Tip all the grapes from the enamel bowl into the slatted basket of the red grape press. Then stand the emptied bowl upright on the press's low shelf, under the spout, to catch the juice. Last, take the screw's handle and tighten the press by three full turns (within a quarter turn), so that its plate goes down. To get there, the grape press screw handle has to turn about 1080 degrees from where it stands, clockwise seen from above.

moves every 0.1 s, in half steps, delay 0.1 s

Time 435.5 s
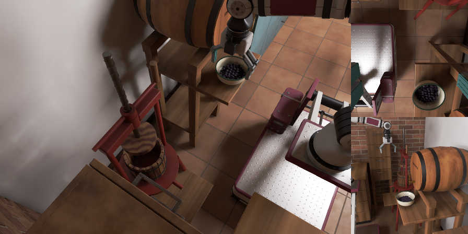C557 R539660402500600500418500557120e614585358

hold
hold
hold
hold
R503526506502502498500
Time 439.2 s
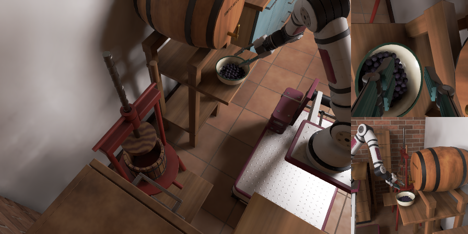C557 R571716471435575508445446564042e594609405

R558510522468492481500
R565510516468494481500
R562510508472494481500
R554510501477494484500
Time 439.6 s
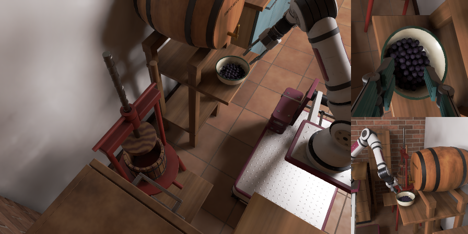C557 R584719474447583486436471571042e594618415

R539508496483494488500
R522502496490496495500
hold
R502498498500500500500
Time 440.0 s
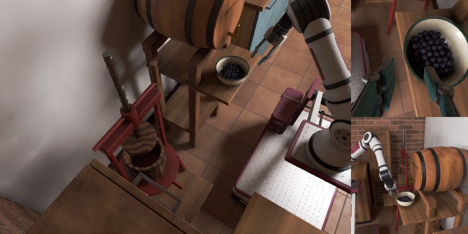C557 R590720474451585478432480571042e594621418

hold
R498498498500500502500
R491506493495500508500
R483516484489500515500
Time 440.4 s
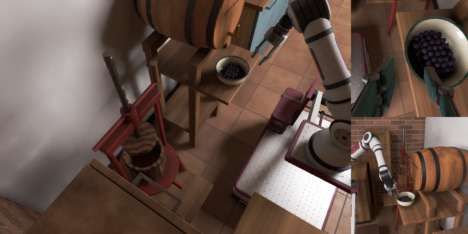C557 R589721473450584477433479571042e595622419

R476520478484500523500
R472524473479500528500
R471526471479500530500
R470528473481500528500
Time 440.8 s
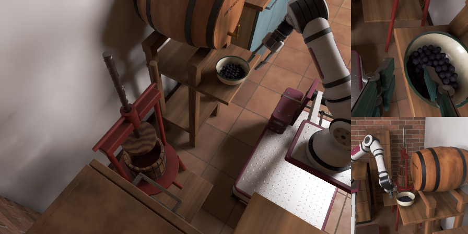C557 R583726468437570467436478574042e598629426

R470532477481500526500
R472534481484502523500
R477532488488502517500
R483530492491500513500
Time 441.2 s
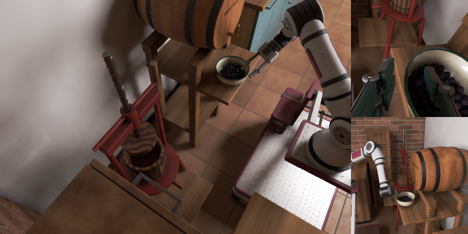C557 R576734463425553459441476577042e600639433

R484530494493500511500
R484530496493500509500
R482528496493500509500
R486524497495500508500
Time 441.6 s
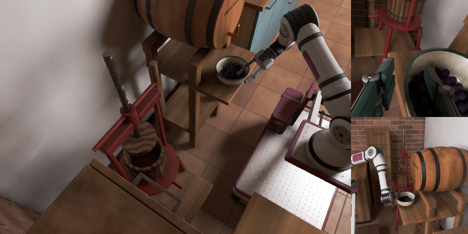C557 R572741462422544456443476578042e601648437

R492514497
R500502500500502502500
hold
R502496500500500500460
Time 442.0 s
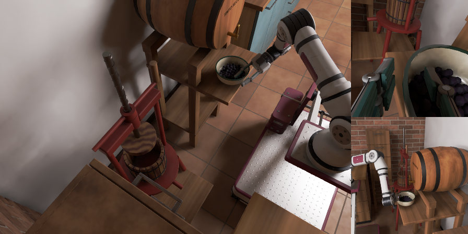C557 R571744462420541456444476579042e601650438

hold
hold
hold
R502494500
